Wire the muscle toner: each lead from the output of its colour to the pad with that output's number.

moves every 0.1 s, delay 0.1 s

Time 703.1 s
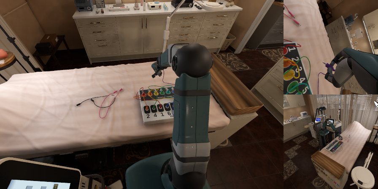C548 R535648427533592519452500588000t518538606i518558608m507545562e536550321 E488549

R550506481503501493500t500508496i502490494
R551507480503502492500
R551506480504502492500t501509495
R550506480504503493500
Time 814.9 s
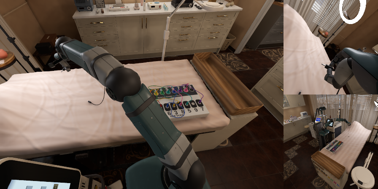C548 R394608395485598513428480566001t518534606i519555608m507545563e491561312 E488549

R499450496512499514500
R499450496512500514500
R499450496512499514500
R499452497511499512500
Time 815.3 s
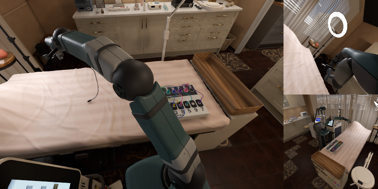C548 R393585394466589530434454560001t518534606i519555608m507545563e498551305 E488549

R499458498507500507500
R500462500502500503500
R500465500
R500467500
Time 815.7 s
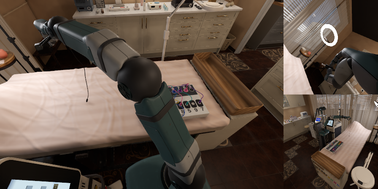C548 R392564393456581539440441554001t518534606i519555608m507545563e501548302 E488549

R500469500
R500471500
R501471500
R501473500501500500500
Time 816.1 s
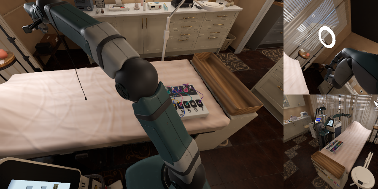C548 R392552393456581539440441554001t518534606i519555608m507545563e499549303 E488549

R500484500
R500495500
hold
hold
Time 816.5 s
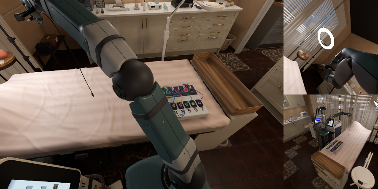C548 R392545393456581539440441553001t518534606i519555608m507545563e497551305 E488549

hold
hold
R505499503500501500500
R511498507500502500500
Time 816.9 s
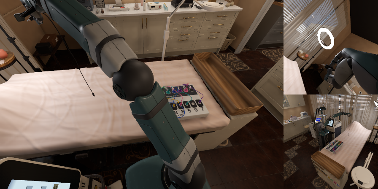C548 R392545393456581539440441553001t518534606i519555608m507545563e498551305 E488549

R519496512500503500500
R526495516500505500500
R531495519500505500500
R532496520500506500500
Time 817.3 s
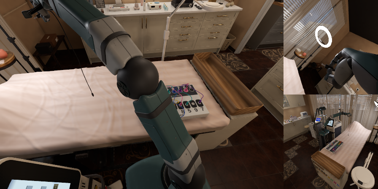C548 R400544398457580541442441556001t518534606i519555608m507545563e501549305 E488549

R532496521500506500500
R532497521500506500500
R533497521500506500500
R534498521500506499500
